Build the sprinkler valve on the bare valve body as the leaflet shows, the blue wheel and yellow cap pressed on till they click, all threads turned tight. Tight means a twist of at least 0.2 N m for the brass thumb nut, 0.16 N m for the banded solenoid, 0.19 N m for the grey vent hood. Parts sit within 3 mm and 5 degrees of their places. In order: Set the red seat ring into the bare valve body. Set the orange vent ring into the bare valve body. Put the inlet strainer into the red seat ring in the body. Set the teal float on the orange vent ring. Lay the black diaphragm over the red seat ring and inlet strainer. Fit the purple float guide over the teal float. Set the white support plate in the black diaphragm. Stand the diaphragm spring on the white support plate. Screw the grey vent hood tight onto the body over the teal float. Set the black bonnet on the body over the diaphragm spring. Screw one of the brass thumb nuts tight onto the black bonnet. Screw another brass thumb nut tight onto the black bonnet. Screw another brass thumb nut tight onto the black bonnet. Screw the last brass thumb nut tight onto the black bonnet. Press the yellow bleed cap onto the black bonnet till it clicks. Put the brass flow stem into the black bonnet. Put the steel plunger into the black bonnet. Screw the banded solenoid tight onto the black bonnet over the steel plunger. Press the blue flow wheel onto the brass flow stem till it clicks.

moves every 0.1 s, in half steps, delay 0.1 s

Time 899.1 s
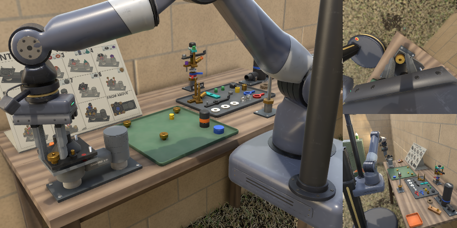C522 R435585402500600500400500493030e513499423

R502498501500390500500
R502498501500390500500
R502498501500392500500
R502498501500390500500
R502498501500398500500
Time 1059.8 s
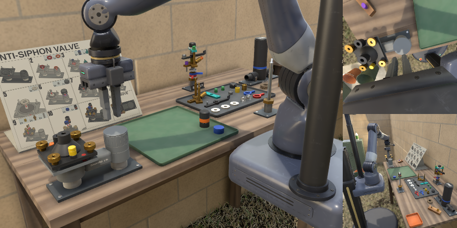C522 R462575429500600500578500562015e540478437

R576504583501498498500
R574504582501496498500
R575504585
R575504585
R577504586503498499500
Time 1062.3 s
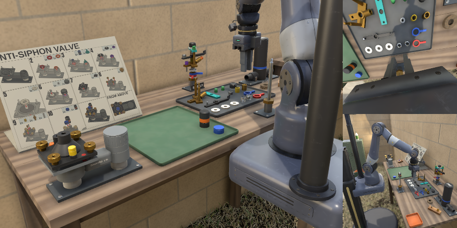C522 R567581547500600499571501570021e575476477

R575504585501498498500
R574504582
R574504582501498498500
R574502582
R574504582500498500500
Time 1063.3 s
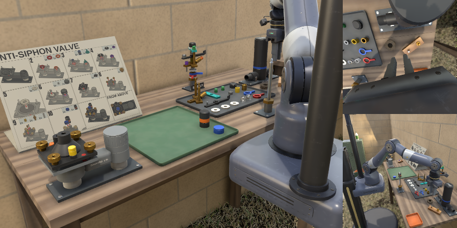C522 R609584593500600499568501573021e593505513

R548520552
R528532531
R512544513
R503542503
R500536500
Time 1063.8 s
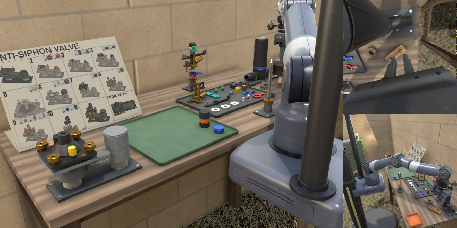C522 R620592606500600499567500574021e599528524

R498522499
hold
hold
hold
hold
hold
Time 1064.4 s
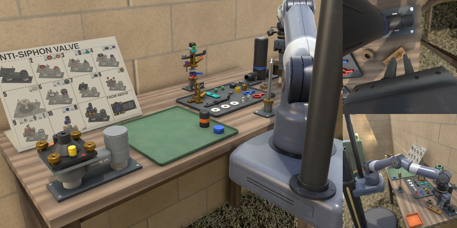C522 R620597606500600500567500574021e599529524

R500496496
R498496495
hold
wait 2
R502516494
R504534491
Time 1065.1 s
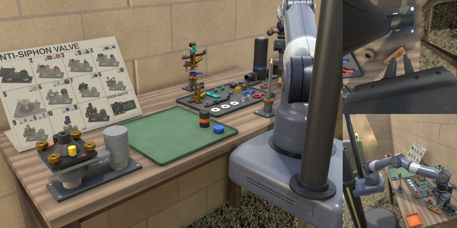C522 R619597605500600500567500574021e599528524

R503540493
R500532496
R499518497
hold
hold
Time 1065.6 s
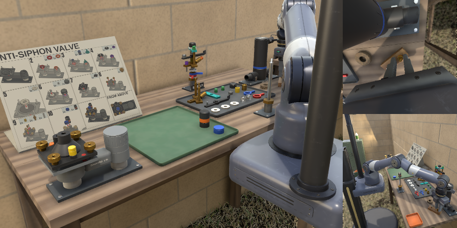C522 R620606604500600500567500574021e600529524

R501498498500500500479
hold
hold
hold
hold
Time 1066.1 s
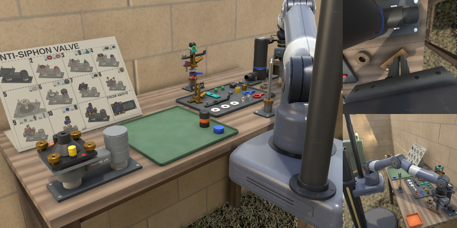C522 R620606604500600500567500574007e600529524

hold
R497470497
R493444491
R474438470
R451450450
R435464432
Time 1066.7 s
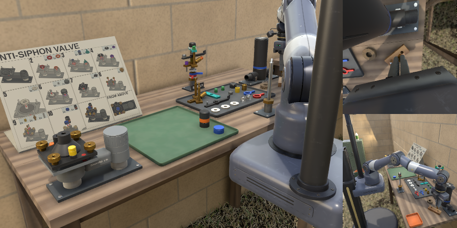C522 R618597602500600500567500574006e598521521

R426478422
R423484419
R425486419
R425486419
R423486419499498502500
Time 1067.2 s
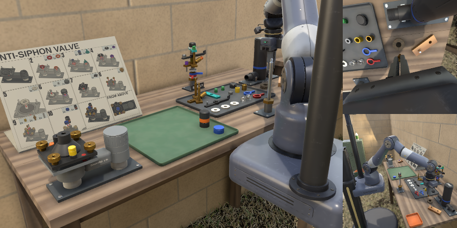C522 R600591584501600500568499574006e587496505

R425486419
R425486419
R424486421
R422486421
R425486419
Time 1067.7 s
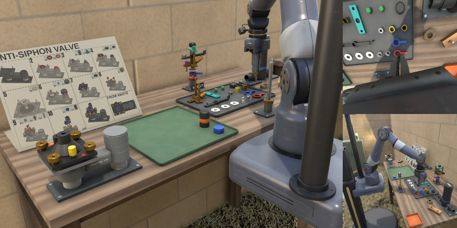C522 R579587562500600500567500574006e578482488

R425486419
R424486421
R422486421
R424486421
R424486421
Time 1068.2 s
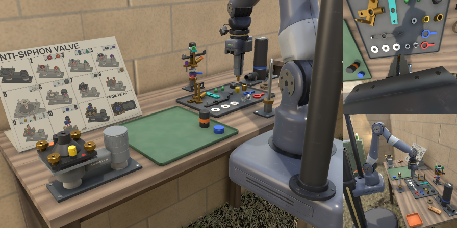C522 R555583538501600500567499574006e572474472

R426486422
R424486421
R424486421
R424486421
R424486421
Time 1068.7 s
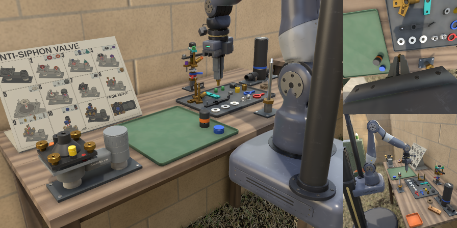C522 R534580516501600500567499574006e569471458

R423486423
R424484421
R424484421499500502500
R422486422
R422486422
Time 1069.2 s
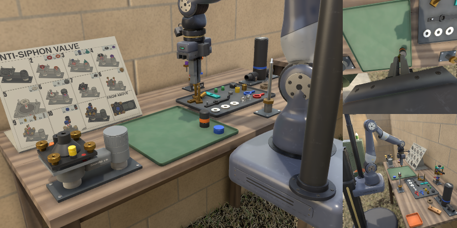C522 R514576495501600500567499574006e568470450

R423486423
R423486423
R422486421
R424484421
R422484422
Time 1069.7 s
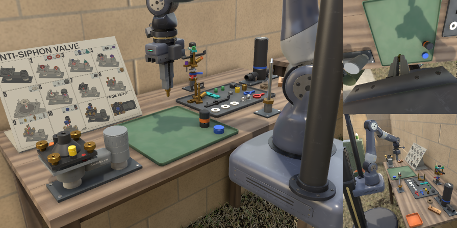C522 R493572473501600500567499574006e561471447

R422486422
R422486421
R426486422
R426486422
R424486421
